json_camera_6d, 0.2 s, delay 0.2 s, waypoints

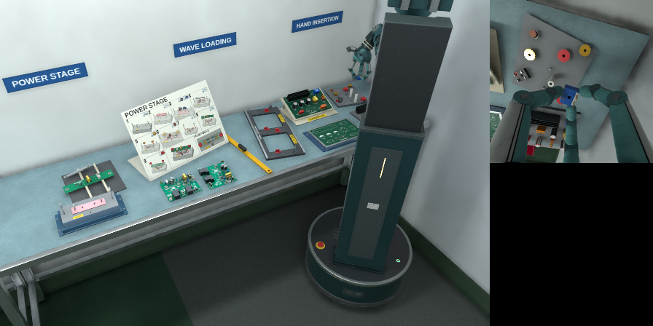R 601 -458 2215, 1 79 62, 98 -11 14, 31, tips 0 -23 152, 21 12 152, -20 12 152. Base. Camera 1145, -1 -78 -62
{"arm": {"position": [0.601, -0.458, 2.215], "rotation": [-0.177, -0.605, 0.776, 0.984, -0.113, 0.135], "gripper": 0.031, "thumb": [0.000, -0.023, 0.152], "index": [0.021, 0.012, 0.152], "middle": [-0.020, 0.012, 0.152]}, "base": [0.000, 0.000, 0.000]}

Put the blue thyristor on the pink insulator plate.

{"arm": {"position": [0.600, -0.457, 2.213], "rotation": [-0.176, -0.617, 0.767, 0.984, -0.116, 0.133], "gripper": 0.017, "thumb": [0.000, -0.020, 0.151], "index": [0.018, 0.010, 0.151], "middle": [-0.017, 0.010, 0.151]}, "base": [-0.032, -0.001, 0.080]}
